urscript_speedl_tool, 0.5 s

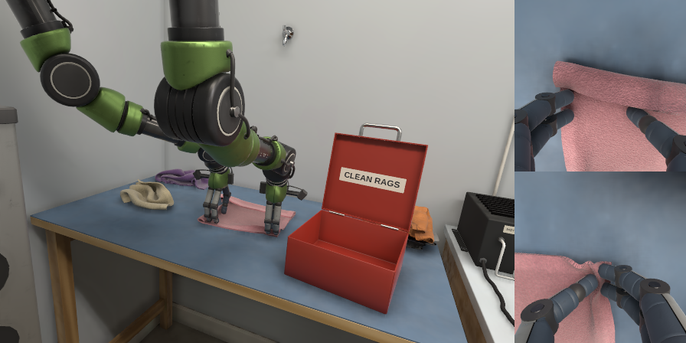R 71 377 819, 0 100 0, -19 0 -98, 0, tips 0 -11 146, 12 6 147, -12 6 147. L -93 375 895, 0 100 -1, 34 1 94, 57, tips 0 38 146, 12 -36 147, -12 -36 147. Base. Camera 397, 2 25 97, 100 -7 0

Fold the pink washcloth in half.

speedl(in_tool([0.000, 0.000, 0.000, 0.00, 0.00, 0.00]), a=5) # right
rq_move(255) # right
set_thumb([0.000, 0.000, 0.000]) # right
set_index([0.000, 0.000, 0.000]) # right
set_middle([0.000, 0.000, 0.000]) # right
speedl(in_tool([0.067, 0.000, 0.001, 0.00, 0.00, 0.00]), a=5) # left
rq_move(141) # left
set_thumb([0.000, 0.000, 0.000]) # left
set_index([0.000, 0.000, 0.000]) # left
set_middle([0.000, 0.000, 0.000]) # left
set_base([0.000, 0.000, 0.000])
